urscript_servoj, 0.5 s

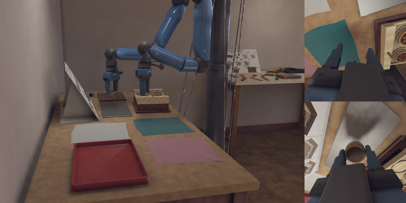R joints -27 26 67 0 -94 73, 537 22 98, 0 1 -100, -71 -71 -1, 52. L joints 5 -9 121 0 -112 -28, 367 244 144, 0 0 -100, -39 -92 0, 64. Torso joints 802. Base. Camera 546 1728 460, -14 -96 -24, -99 14 1
servoj([-0.4783, 0.4606, 1.1762, 0.0047, -1.6326, 1.2663]) # right
rq_move(113) # right
servoj([0.0945, -0.1555, 2.1125, -0.0045, -1.9593, -0.4919]) # left
rq_move(81) # left
set_torso([0.802])
set_base([0.000, 0.000, 0.0000])

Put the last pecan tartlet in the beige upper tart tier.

servoj([-0.5215, 0.2943, 1.4919, 0.0049, -1.7848, 1.3101]) # right
rq_move(117) # right
servoj([0.0942, -0.1562, 2.1134, -0.0047, -1.9591, -0.4918]) # left
set_base([0.000, 0.000, 0.0001])
